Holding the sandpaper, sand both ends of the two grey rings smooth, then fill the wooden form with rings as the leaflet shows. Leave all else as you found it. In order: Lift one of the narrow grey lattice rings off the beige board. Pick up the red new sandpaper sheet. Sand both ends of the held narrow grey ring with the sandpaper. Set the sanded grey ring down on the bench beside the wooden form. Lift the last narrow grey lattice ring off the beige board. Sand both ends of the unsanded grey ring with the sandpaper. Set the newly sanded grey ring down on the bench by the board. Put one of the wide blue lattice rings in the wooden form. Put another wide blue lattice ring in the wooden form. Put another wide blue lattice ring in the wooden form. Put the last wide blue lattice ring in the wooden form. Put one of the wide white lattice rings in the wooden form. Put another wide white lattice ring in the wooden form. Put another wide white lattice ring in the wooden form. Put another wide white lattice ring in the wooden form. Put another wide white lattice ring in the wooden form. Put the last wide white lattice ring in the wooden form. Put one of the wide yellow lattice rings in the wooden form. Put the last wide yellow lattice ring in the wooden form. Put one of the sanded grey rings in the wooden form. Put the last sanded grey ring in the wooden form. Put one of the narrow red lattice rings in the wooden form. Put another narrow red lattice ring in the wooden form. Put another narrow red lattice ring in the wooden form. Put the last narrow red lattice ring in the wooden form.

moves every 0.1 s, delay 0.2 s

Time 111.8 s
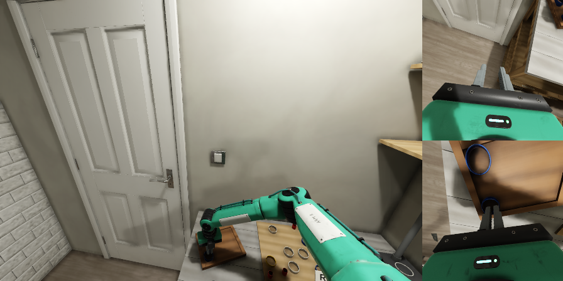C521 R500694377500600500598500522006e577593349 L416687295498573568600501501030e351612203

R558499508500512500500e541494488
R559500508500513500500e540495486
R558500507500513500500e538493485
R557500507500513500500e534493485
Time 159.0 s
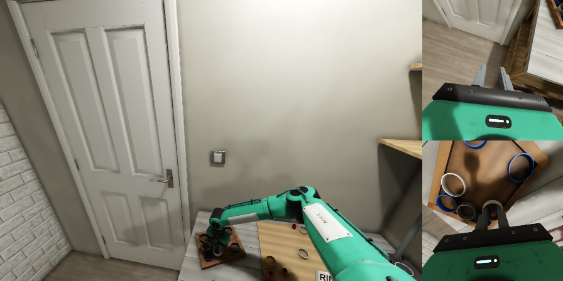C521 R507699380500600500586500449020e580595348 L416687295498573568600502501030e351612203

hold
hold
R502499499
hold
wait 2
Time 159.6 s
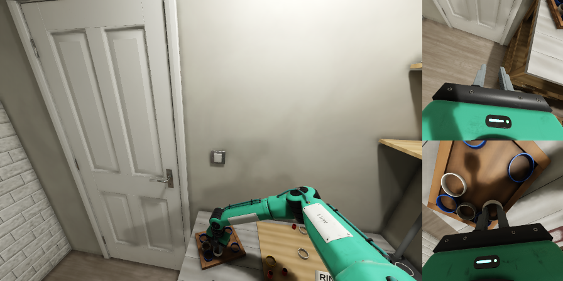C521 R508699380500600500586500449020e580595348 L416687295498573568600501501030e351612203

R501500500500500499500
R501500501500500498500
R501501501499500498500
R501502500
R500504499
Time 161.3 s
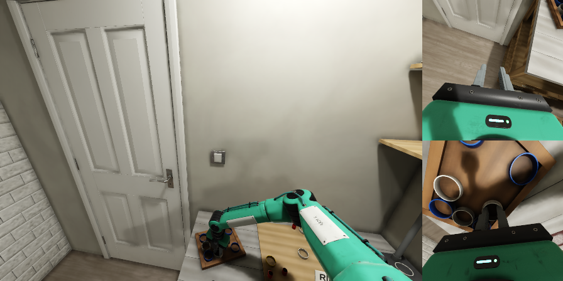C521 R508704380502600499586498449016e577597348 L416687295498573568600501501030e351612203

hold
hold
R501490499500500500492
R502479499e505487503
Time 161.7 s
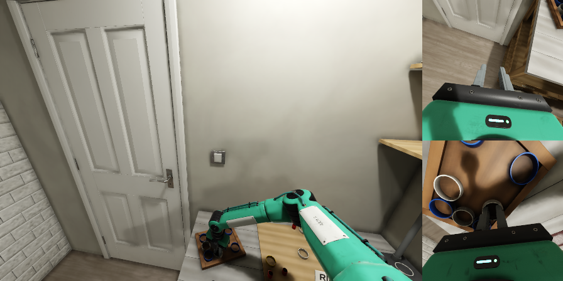C521 R508704380502600499586497449016e577597348 L416687295498573568600501501030e351612203

R507468500500502500500e513480502
R516466499500505500500e522479499
R532475500500511500500e531484494
R547490499500516500500e537491489
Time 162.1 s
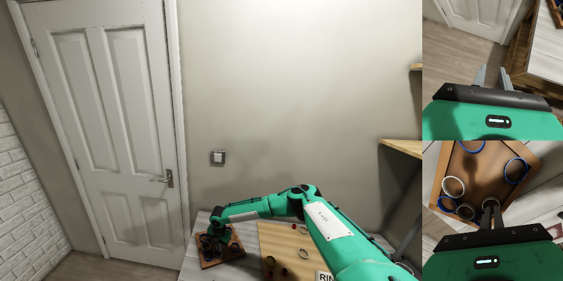C521 R511693380502600499584498446007e584590348 L416687295498573568600501501030e351612203

R556498499500519500500e542493484
R558501499500519500500e541494482
R558500499500519500500e538494481
R557500499501519500500e537494479
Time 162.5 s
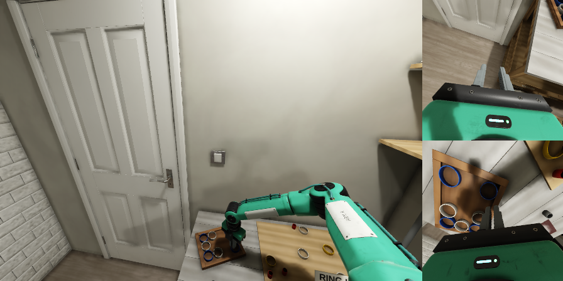C521 R532691380502600499568498427007e600586342 L416687295498573568600501501030e351612203

R558500499501520500500e534493479
R558501499500520500500
R558500499500520500500
R557500499501519500500
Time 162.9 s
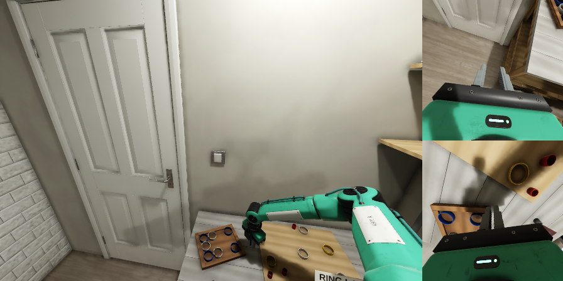C521 R556692380501600499545498411007e616583333 L416687295498573568600502501030e351612203

R557500499501519500500
R558500499500519500500
R558500500500520500500
R557500499500520500500e516492483
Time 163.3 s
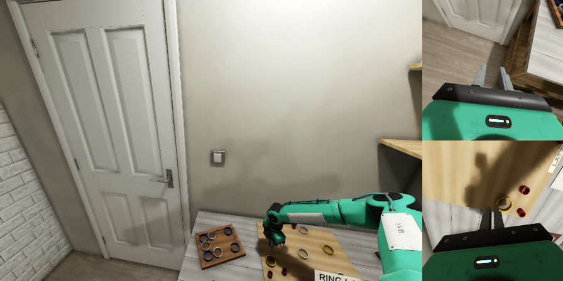C521 R581692380501600499518499402007e627581323 L416687295498573568600502501030e351612203

R557500499501519500500e514491485
R556500499501519500500
R553504499501519500500
R547508499500517500500
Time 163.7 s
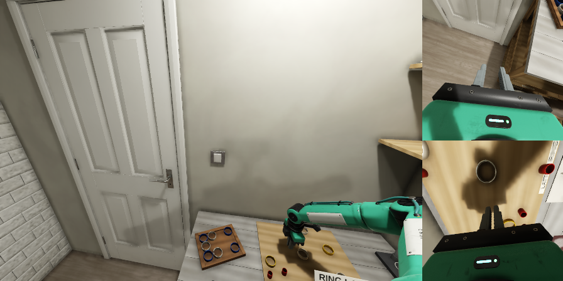C521 R605693380500600499489499401007e633577315 L416687295498573568600502501030e351612203

R529513499500510499500
R513515499
R502510499
R500502499501500500500
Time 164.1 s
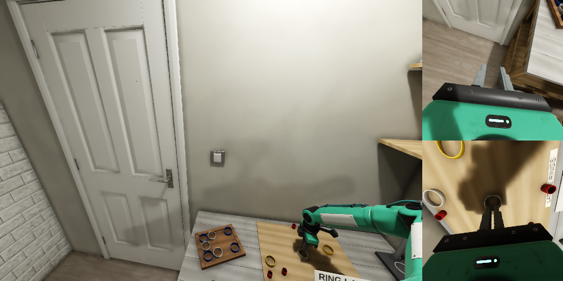C521 R618698380500600499473499404007e634579315 L416687296498573568600502501030e350612203

hold
hold
R500499499
hold
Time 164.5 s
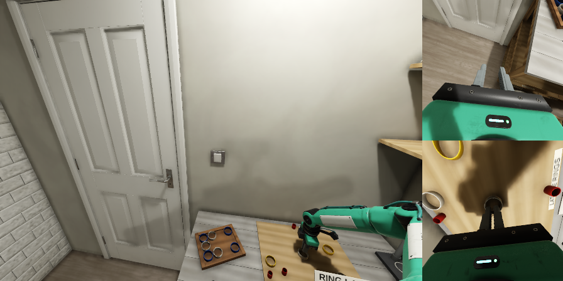C521 R618699380500600500473500404007e634579315 L416687296498573568600502501030e350612203

R499503499
R499509498
R499513498
R499514498
R498512498
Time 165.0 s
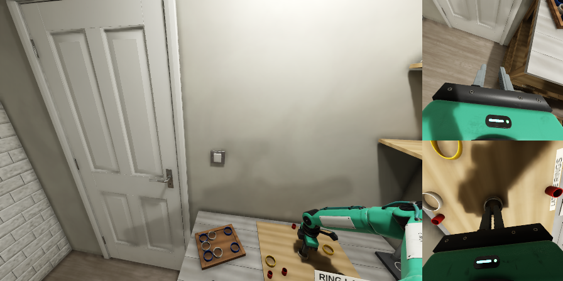C521 R618703380500600500473500404007e632581316 L416687296498573568600502501030e350612203

R499506499
R499501499500500500518
R500500498
hold
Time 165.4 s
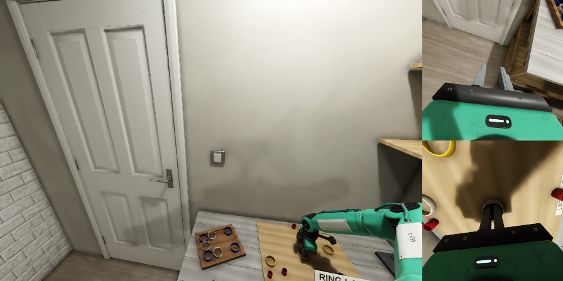C521 R618706380500600500473500404010e631583317 L416687295498573568600502501030e350612203

hold
hold
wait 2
R500490499
R498480499
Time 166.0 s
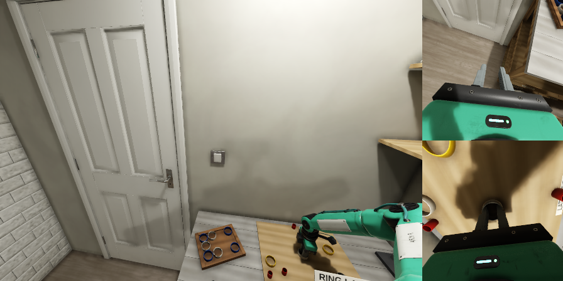C521 R618706380500600500473500404020e631583317 L416687296498573568600502501030e351612203

R492467501501499500500
R482462504500497500500
R466472508500493500500
R451487512500489500500e487501517
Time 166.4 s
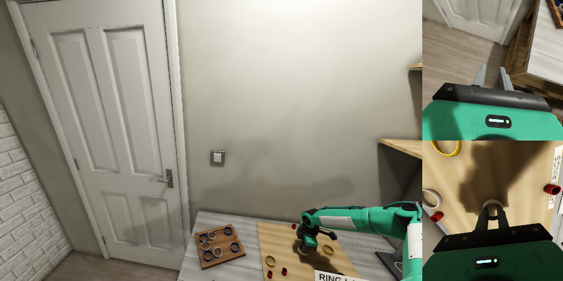C521 R613693381500600500476500403020e634578314 L416687296498573568600502501030e350612204

R444497514500488500500
R443498514500488500500
R445499512500488500500
R445498512500488500500
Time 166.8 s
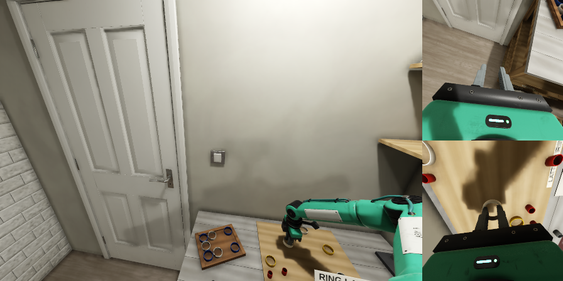C521 R593692386500600500491500400020e628580321 L416687295498574568600502501030e351612203

R444498513500489500500e469508528
R444499514500489500500
R444499514500488500500
R445499513500488500500
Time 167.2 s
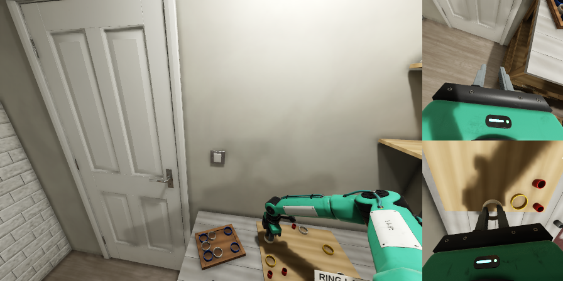C521 R570692392500600500508500400020e617583332 L416687295498573568600502501030e351612203

R444498513500488500500
R444498513501489500500e458509523
R444499513501488500500e455507522
R445499513500488500500
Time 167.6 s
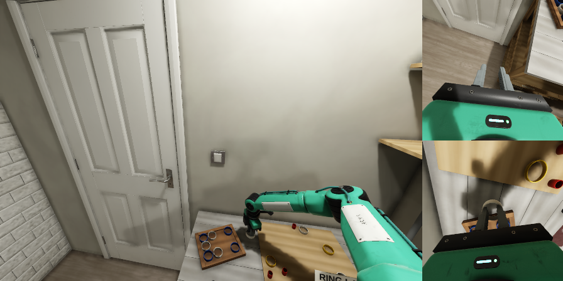C521 R544692399501600500527500404020e601587341 L416687295498573568600502501030e351612203

R445499513500488501500
R446500513500489501500
R451505511500490500500
R459511509501491500500
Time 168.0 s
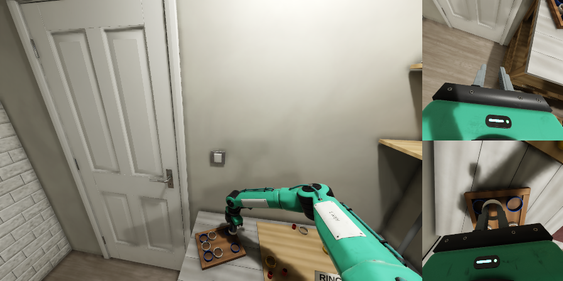C521 R524692404500600499541500409020e583591348 L416688295498573568600502501030e351612203

R475516505501494500500
R489516502e478511501
R498510500
R501503500
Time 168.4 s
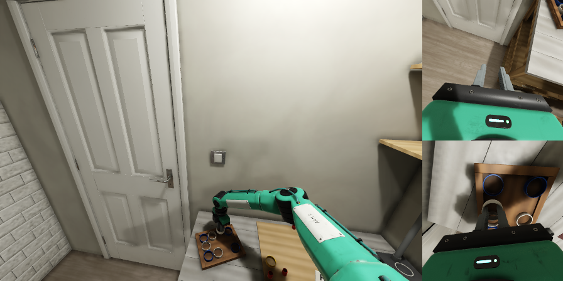C521 R512699407501600500549499413020e569597350 L416687295498573568600501501030e351612203

R501499499
hold
hold
hold
R501500499
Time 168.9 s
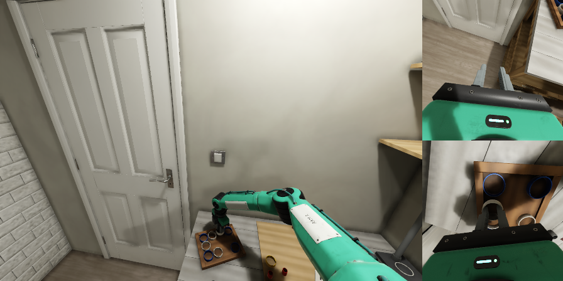C521 R512699407500600500549500413020e569597350 L416687295498573568600501501030e351612203

R502501498
R502501498
R502501498
R502502498
R501503498
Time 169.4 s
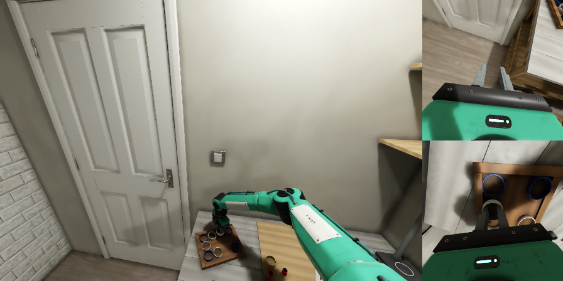C521 R513700407500600500549500413020e569597349 L416687295498573568600501501030e351612203

R501504499
R500504499
R501504500
R500504500
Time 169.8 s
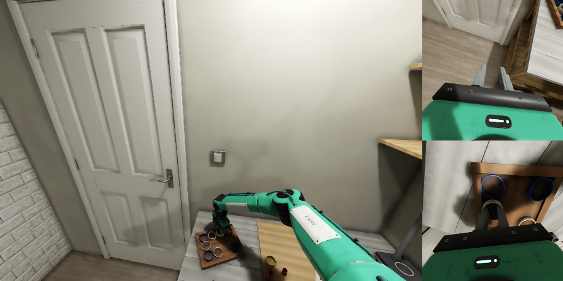C521 R513702407500600500549500413020e568599349 L416687295498573568600501501030e351612203

R500504500
R500504499
R501503499
hold
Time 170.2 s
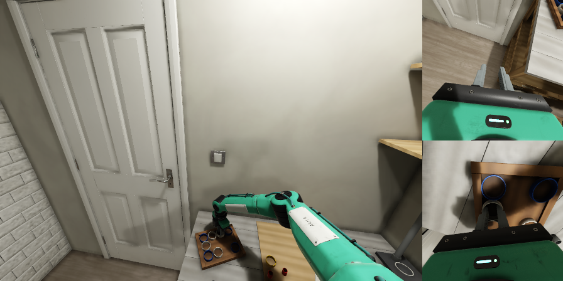C521 R513704407500600500549500413020e567600349 L416687295498573568600501501030e351612203

hold
R500500499500500500496
hold
hold
hold
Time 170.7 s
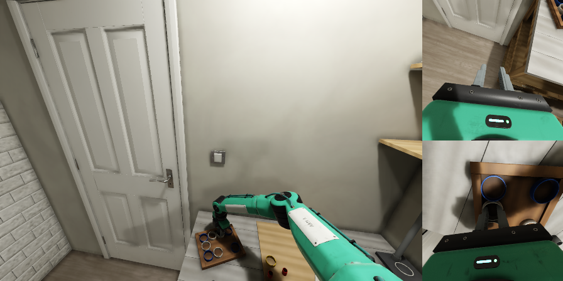C521 R513705407500600500549500413016e567601349 L416687295498573568600501501030e351612203

hold
hold
R501489500500500500492
R502478500
R510467500501498500500
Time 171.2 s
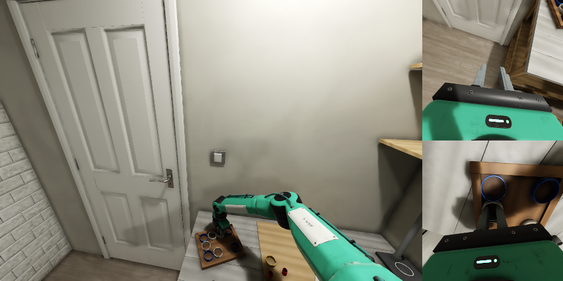C521 R513704407500600500549499413007e567600349 L416687295498573568600501501030e351612203

R521465500501496500500e527476502
R538475501502494499500e532479499
R552490502502491498500
R559499502502490497500
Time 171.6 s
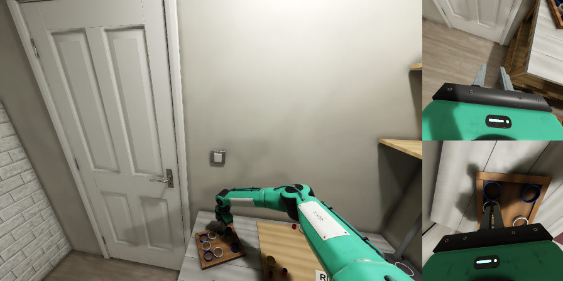C521 R521691408501600502554501416006e579591349 L416687295498573568600501501030e351612203

R559500503502490498500
R558499503503490498500e533494488
R558499502503489498500e531493488
R558499502503489498500e529494488
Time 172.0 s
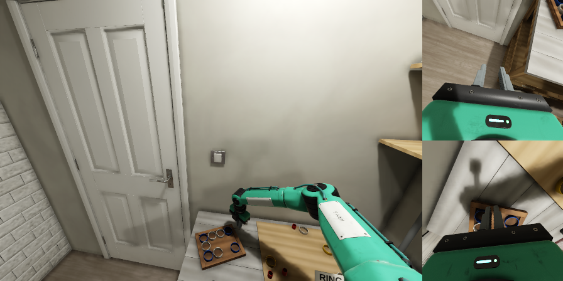C521 R548692409504600507567502426006e595588344 L416687295498573568600502501030e351612203

R558499502502490498500e527496487
R558499502503490497500e526496485
R558499502503490497500e524497485
R558499502503490498500e523498485
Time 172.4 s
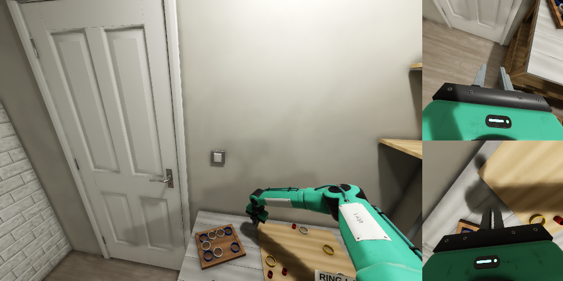C521 R569692410506599511577503436006e607585338 L416687295498573568600502501030e351612203

R558499502503490498500e520497487
R558499503503490498500
R557499503503490498500
R558499502503490497500
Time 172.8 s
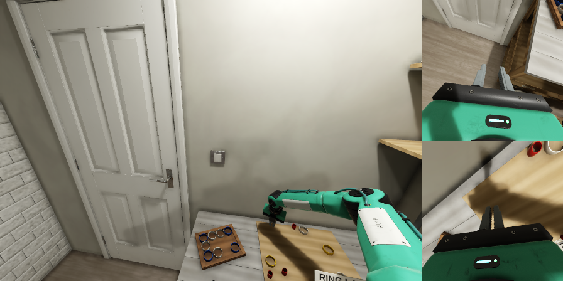C521 R594692412507599516585503448006e617584332 L416687295498573568600502501030e351612203

R557499502503489497500
R557499502503489498500
R556499502503490498500
R553502502503490498500
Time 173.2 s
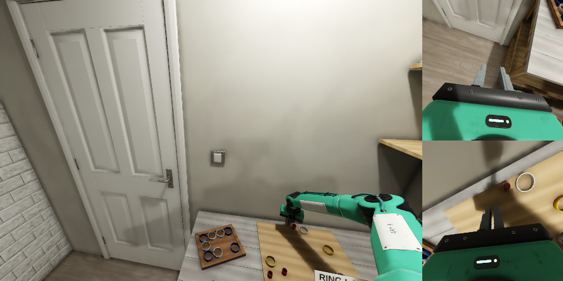C521 R621692413507597521593502463006e623585326 L416687295498573568600502501030e351612203

R547507501502491498500
R530512501502494498500
R513515500e489513506
R502510499
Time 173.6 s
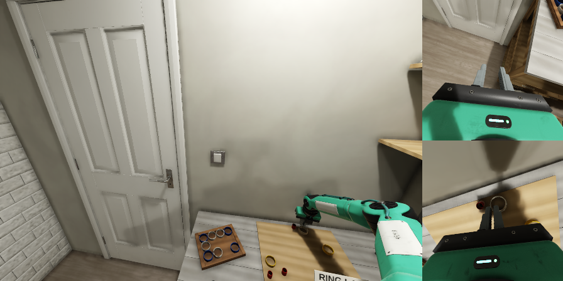C521 R637697414507597525596500473006e623590324 L416687295498573568600502501030e350612203

R500502499
hold
hold
hold
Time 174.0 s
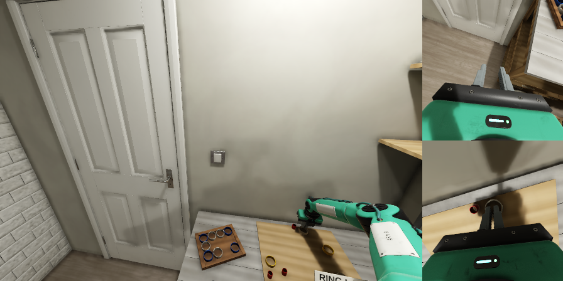C521 R638699414507597525596500473006e621592325 L416688295498573568600502501030e351612203

hold
R498498499
R497497499
hold
hold
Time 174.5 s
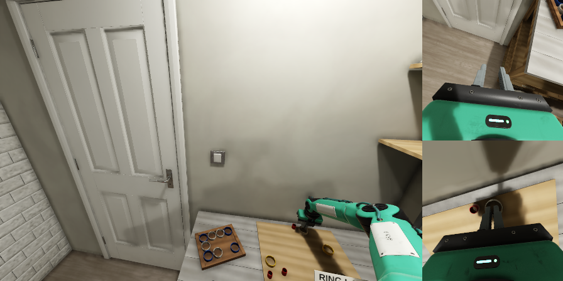C521 R637699414507597525596500473006e621591325 L416688295498573568600502501030e351612203

hold
R502506498
R503513497
R501516498
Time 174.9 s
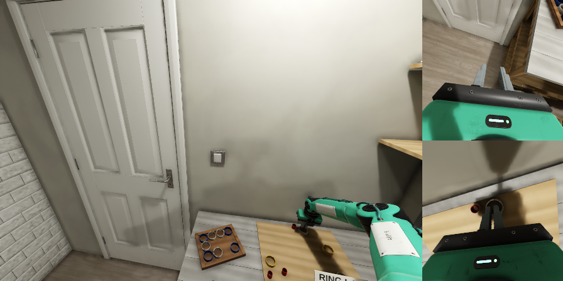C521 R638700414507597525596500473006e621592325 L416687295498573568600502501030e351612203

R500514498
R499509498
R500503499500500500516
R500500499
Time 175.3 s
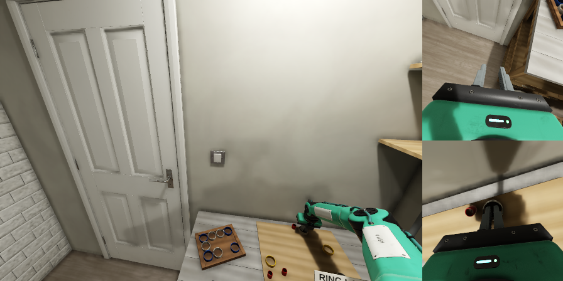C521 R638706414507597525596500473006e617598326 L416688295498574568600502501030e351612203

hold
hold
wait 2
R499490498
R498480498
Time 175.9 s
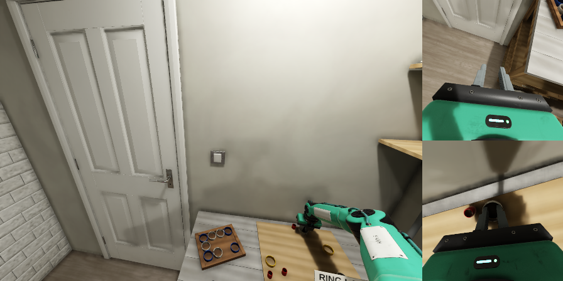C521 R638706414507597525596500473019e617598327 L416688295498573568600502501030e351612203

R494467498500499500500
R485462496500496500500
R469471491500491500500
R454487487500485500500e511481493
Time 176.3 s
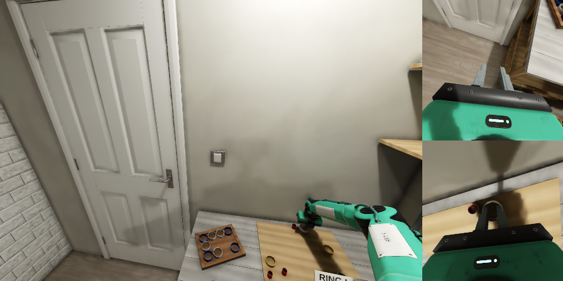C521 R635695413506597525597500476019e624588323 L416687295498573568600502501030e350612203

R445496486500482500500e505488498
R443498485499482500500e502492499
R443499485499482501500e500496500
R443499484500482501500e498499503
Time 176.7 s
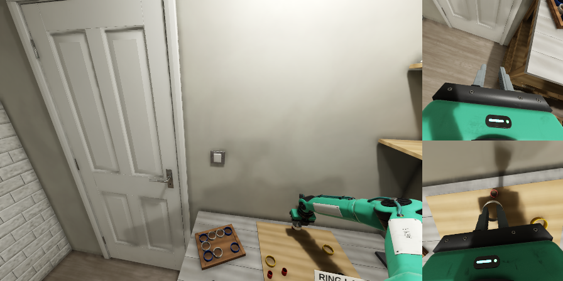C521 R614692408501597526600499499019e628582321 L416687295498574568600502501030e351612203

R443499485500482501500e496500504
R443499485500482500500e493501507
R443499485500482500500e491502509
R442499484500482500500e489503511
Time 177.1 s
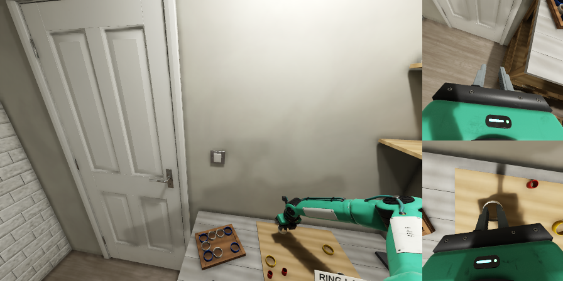C521 R591692402494597525597500525019e627581322 L416687295498573568600502501030e351612203

R443499484500482501500
R444499484500483501500
R443499484500482500500
R443499484499482500500
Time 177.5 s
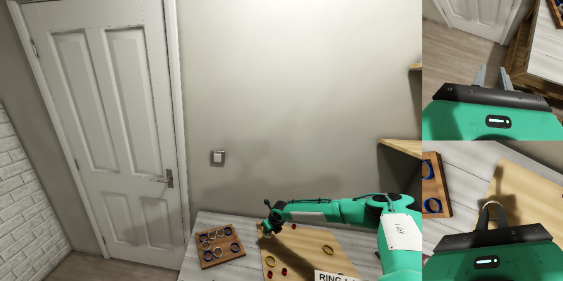C521 R570692397488597523589500546019e623583327 L416687295498573568600502501030e351612203

R443499484499482500500e477506518
R444499484500482500500e475505519
R444498485500482500500e473506519
R445499484500483501500e472507518
